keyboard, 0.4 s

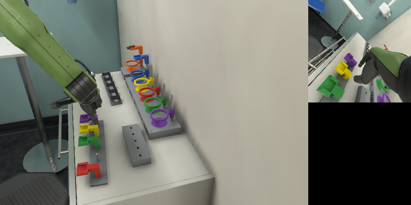R -202 504 701, 17 97 15, -28 -10 96, 20, tips 15 23 124, 15 71 126, 6 44 75, -10 41 66. Base. Camera 602, 0 54 84, 100 0 0

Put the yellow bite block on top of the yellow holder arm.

> f3 x1
